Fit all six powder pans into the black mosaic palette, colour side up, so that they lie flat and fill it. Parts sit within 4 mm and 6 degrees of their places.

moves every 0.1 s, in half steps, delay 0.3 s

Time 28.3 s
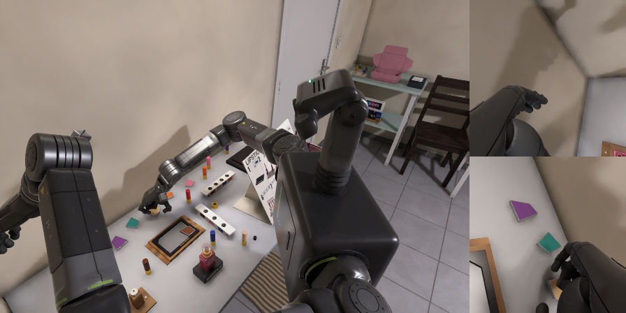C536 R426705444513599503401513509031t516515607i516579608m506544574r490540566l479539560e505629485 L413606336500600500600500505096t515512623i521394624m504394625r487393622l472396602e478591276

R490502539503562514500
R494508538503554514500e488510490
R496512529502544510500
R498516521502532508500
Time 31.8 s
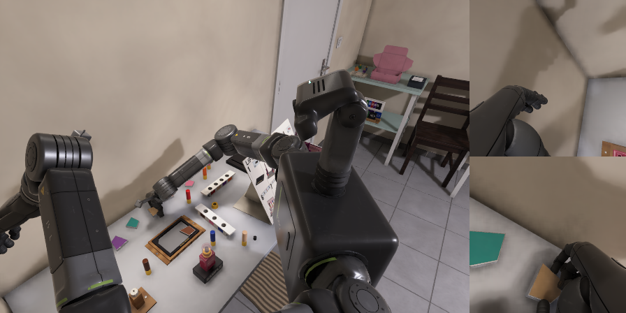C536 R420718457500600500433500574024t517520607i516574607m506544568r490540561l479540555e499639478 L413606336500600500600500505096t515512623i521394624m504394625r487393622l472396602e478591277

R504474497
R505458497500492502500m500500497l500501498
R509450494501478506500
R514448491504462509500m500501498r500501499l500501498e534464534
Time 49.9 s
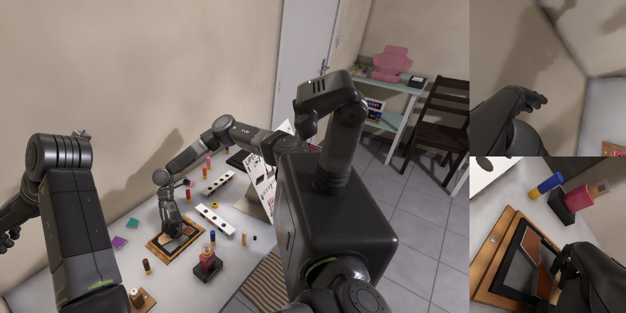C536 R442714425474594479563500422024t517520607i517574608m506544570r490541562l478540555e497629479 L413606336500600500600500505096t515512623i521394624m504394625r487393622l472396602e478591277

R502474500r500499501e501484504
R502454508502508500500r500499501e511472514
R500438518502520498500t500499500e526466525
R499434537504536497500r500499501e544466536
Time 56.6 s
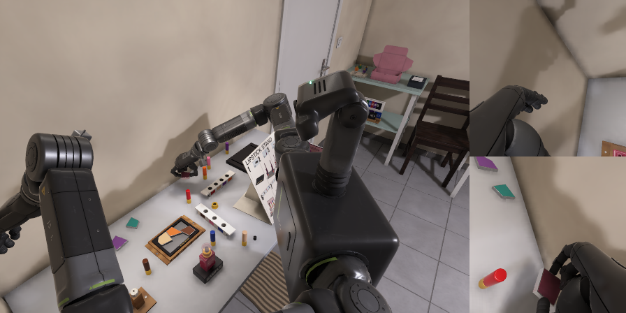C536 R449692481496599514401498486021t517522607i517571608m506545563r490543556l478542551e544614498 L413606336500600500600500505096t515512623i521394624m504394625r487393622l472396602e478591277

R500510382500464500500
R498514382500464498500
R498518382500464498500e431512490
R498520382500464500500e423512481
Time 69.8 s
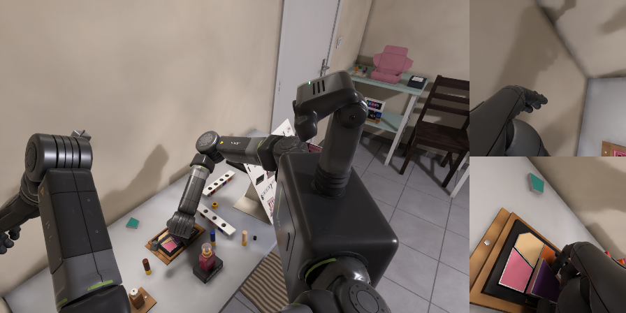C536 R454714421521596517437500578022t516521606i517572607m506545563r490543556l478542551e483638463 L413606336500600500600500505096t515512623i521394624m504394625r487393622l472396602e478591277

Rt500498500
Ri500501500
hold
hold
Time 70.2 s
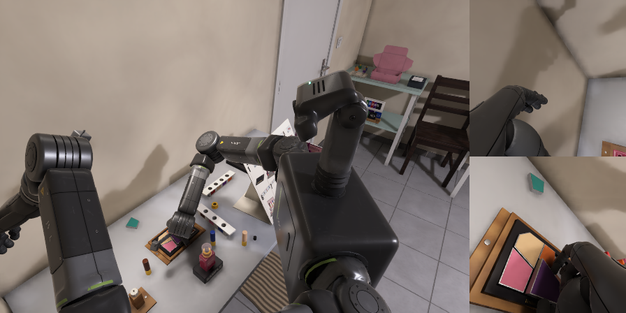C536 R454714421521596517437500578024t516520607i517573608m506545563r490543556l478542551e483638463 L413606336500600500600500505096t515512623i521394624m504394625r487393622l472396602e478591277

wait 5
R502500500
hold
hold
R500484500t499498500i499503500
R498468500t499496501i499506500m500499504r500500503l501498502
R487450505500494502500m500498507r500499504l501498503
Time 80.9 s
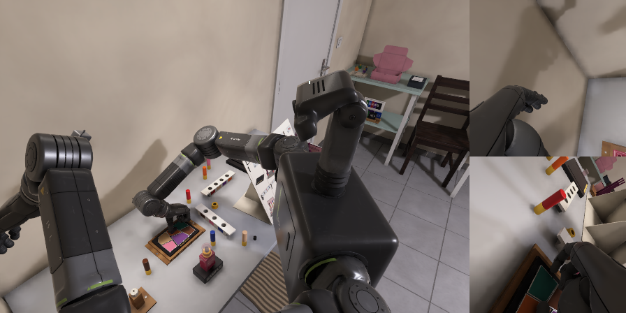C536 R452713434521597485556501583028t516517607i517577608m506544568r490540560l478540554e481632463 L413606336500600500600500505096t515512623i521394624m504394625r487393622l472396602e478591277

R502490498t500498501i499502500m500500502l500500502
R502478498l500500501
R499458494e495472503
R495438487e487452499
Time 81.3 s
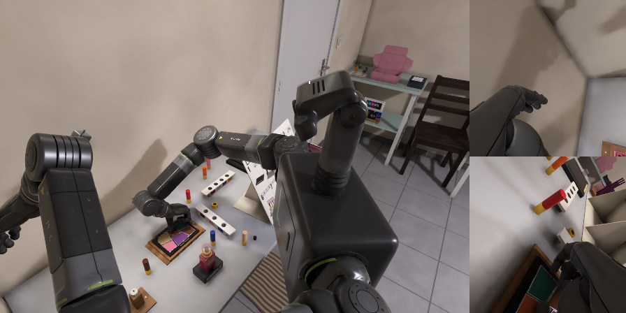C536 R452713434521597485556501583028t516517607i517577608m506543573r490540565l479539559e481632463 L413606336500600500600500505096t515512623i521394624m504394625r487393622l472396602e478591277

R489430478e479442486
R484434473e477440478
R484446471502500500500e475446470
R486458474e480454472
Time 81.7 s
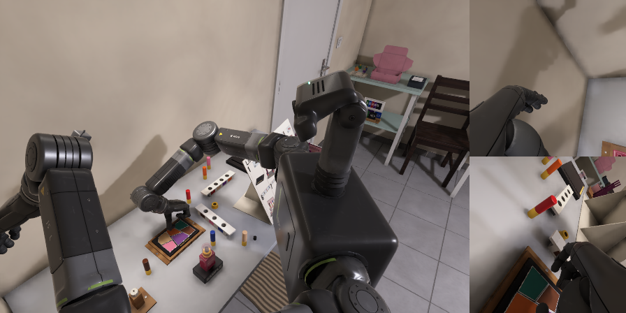C536 R451704432521597485556501583031t516515607i516578608m506544574r490541566l479539560e480623463 L413606336500600500600500505096t515512623i521394624m504394625r487393622l472396602e478591277

R490472480e485470477
R493480485
R496488491
hold
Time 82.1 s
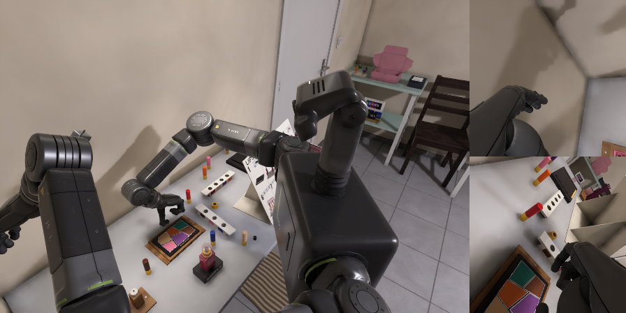C536 R447694427521597486556500583031t516515607i516578608m506544574r490541566l479539560e476614457 L413606335500600500600500505096t515512623i521394624m504394625r487393622l472396602e478591277

hold
hold
hold
hold
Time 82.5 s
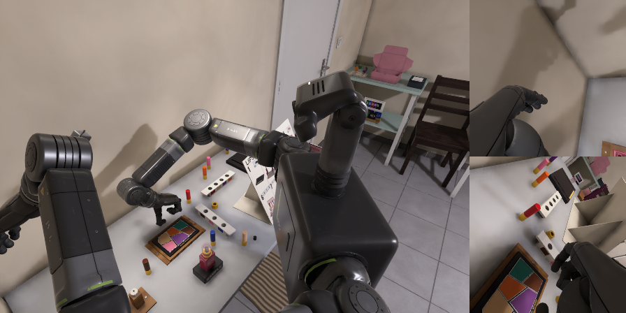C536 R446692425521597486556500583031t516515607i516578608m506544574r490541566l479539560e475613456 L413606336500600500600500505096t515512623i521394624m504394625r487393622l472396602e478591277

R504500499
hold
hold
hold
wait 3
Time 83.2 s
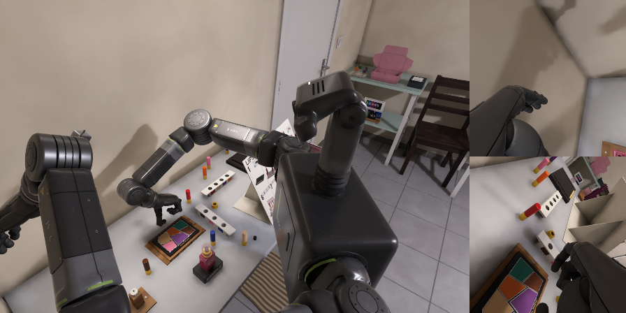C536 R446692425521597486556500583031t516515607i516578608m506544574r490541566l479539560e475613456 L413606336500600500600500505096t515512623i521394624m504394625r487393622l472396602e478591277

hold
hold
hold
hold
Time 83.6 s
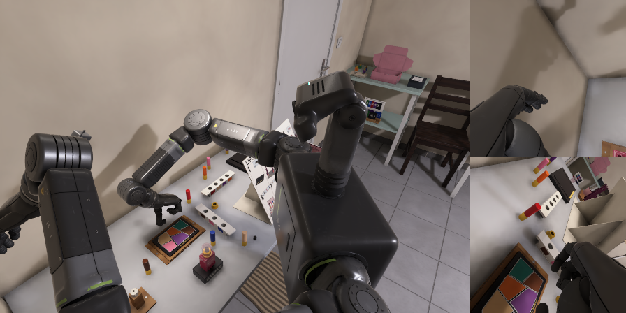C536 R446692425521597486556500583031t516515607i516578608m506544574r490541566l479539560e475613456 L413606336500600500600500505096t515512623i521394624m504394625r487393622l472396602e478591277

hold
hold
hold
hold
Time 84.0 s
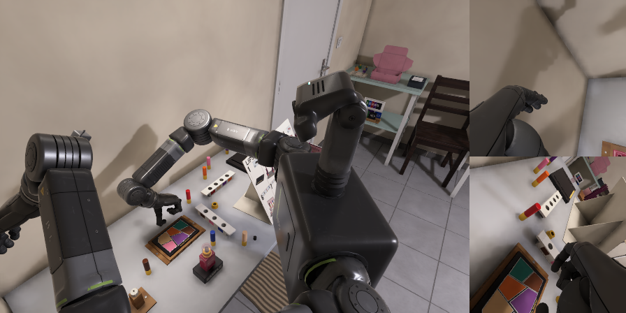C536 R446692425521597486556500583031t516515607i516578608m506544574r490541566l479539560e475613456 L413606336500600500600500505096t515512623i521394624m504394625r487393622l472396602e478591277

done
